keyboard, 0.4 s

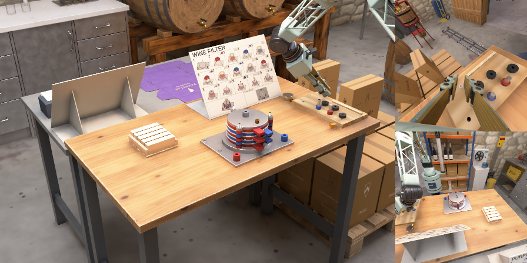R 548 844 1889, 65 74 14, -16 32 -93, 21. Camera 899, -1 48 88, 100 2 0

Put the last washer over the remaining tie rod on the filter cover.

> a5 f3 w5 k8 q10 l19 z7
